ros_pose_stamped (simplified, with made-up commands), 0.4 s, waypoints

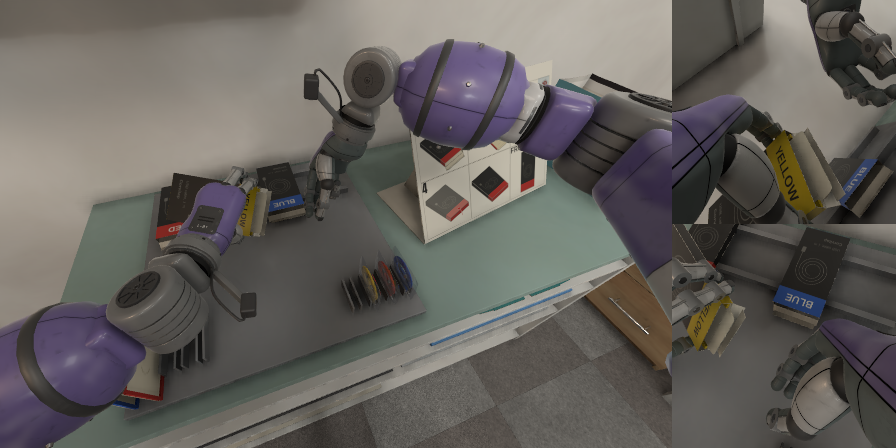R 480 -98 149, -59 38 -71, 79 9 -60, 17, tips 15 31 124, 24 63 125, 7 63 125, -10 40 66. L 526 23 147, 68 -15 -71, -62 40 -68, 85, tips 15 2 125, 23 -99 126, 7 -98 125, -10 -43 56. Base. Head -19 49. Camera 167 -25 488, 62 -21 -76, -32 -95 0
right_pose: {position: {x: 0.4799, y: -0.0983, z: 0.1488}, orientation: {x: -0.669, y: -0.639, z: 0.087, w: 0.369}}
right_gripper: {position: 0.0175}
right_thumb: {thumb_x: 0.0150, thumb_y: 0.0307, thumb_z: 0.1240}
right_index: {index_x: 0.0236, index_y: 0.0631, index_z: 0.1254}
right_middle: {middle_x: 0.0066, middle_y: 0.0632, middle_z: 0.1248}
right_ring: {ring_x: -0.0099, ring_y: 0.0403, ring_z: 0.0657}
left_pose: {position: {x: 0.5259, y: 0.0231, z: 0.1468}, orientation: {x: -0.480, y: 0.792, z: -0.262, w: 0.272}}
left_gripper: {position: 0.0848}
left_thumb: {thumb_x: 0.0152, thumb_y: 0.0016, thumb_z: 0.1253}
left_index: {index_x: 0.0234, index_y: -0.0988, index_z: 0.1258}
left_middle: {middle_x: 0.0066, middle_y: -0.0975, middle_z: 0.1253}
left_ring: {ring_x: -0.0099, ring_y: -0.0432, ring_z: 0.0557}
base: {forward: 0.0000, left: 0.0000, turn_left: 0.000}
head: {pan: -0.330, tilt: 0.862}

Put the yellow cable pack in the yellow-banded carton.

right_pose: {position: {x: 0.4580, y: -0.1162, z: 0.1473}, orientation: {x: -0.511, y: -0.794, z: 0.065, w: 0.323}}
right_thumb: {thumb_x: 0.0151, thumb_y: 0.0315, thumb_z: 0.1240}
right_index: {index_x: 0.0242, index_y: 0.0627, index_z: 0.1247}
right_middle: {middle_x: 0.0066, middle_y: 0.0633, middle_z: 0.1248}
right_ring: {ring_x: -0.0099, ring_y: 0.0403, ring_z: 0.0658}
left_pose: {position: {x: 0.5258, y: 0.0231, z: 0.1469}, orientation: {x: -0.480, y: 0.792, z: -0.262, w: 0.273}}
left_gripper: {position: 0.0704}
left_thumb: {thumb_x: 0.0153, thumb_y: -0.0050, thumb_z: 0.1262}
left_index: {index_x: 0.0234, index_y: -0.0962, index_z: 0.1268}
left_middle: {middle_x: 0.0065, middle_y: -0.0945, middle_z: 0.1252}
left_ring: {ring_x: -0.0099, ring_y: -0.0433, ring_z: 0.0557}
base: {forward: 0.0000, left: -0.0001, turn_left: 0.000}
